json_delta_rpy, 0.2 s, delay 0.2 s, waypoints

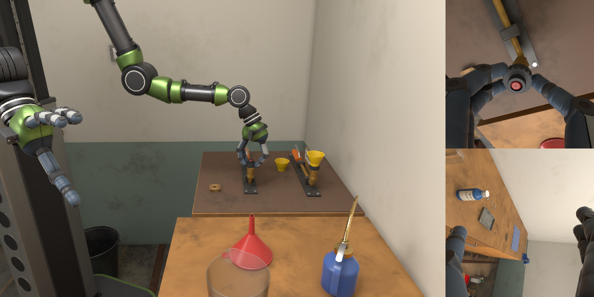R 486 -342 381, 93 -27 -24, 23 -7 97, 126, tips 0 -75 146, 12 74 147, -12 74 147. L 579 321 110, -9 1 -100, 99 -13 -9, 26, tips 0 21 145, 12 -22 146, -12 -22 147. Base. Camera 876 -668 582, -35 86 -38, 93 38 -1

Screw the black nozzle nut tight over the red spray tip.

{"right": {"position": {"x": -0.3, "y": -0.7, "z": -0.5}, "rotation": {"roll": 0.1, "pitch": 0.0, "yaw": 0.0}, "thumb": {"thumb_x": 0.0, "thumb_y": 0.1, "thumb_z": 0.0}, "index": {"index_x": 0.0, "index_y": -0.1, "index_z": 0.0}, "middle": {"middle_x": 0.0, "middle_y": -0.1, "middle_z": 0.0}}, "left": {"position": {"x": -0.3, "y": -0.2, "z": 0.0}, "rotation": {"roll": 0.0, "pitch": -0.1, "yaw": -2.5}, "grip": 0.08, "thumb": {"thumb_x": 0.0, "thumb_y": -11.7, "thumb_z": -4.0}, "index": {"index_x": 0.0, "index_y": 10.8, "index_z": -3.1}, "middle": {"middle_x": 0.0, "middle_y": 12.8, "middle_z": -3.7}}, "base": {"forward": -0.7, "left": -0.2, "turn_left": 0.0}}
